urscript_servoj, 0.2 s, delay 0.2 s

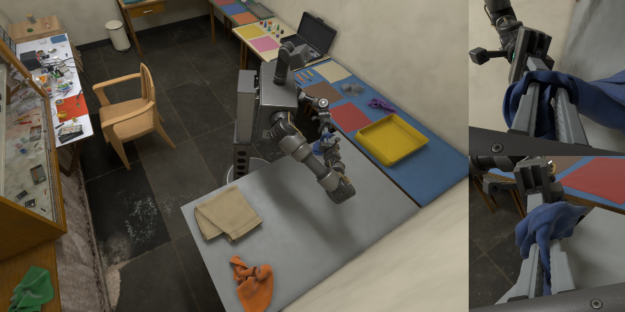R joints 67 41 -110 115 1 -1 -122, 430 -17 882, 12 92 -37, 99 -13 0, 9. L joints 25 25 -36 89 -61 30 115, 427 17 878, -12 -99 3, -7 -2 -100, 19. Torso joints 731. Base. Camera -115 -977 2038, -3 56 -83, 100 7 1
servoj([1.1755, 0.7118, -1.9139, 2.0095, 0.0106, -0.0167, -2.1303]) # right
rq_move(234) # right
servoj([0.4341, 0.4327, -0.6323, 1.5500, -1.0617, 0.5236, 2.0058]) # left
rq_move(212) # left
set_torso([0.731])
set_base([0.000, 0.000, 0.0000])

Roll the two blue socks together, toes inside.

servoj([1.1765, 0.7085, -1.9176, 2.0066, 0.0010, -0.0014, -2.1287]) # right
rq_move(242) # right
servoj([0.4334, 0.4331, -0.6252, 1.5490, -1.0539, 0.5237, 2.0087]) # left
rq_move(211) # left
set_base([0.000, 0.000, 0.0004])
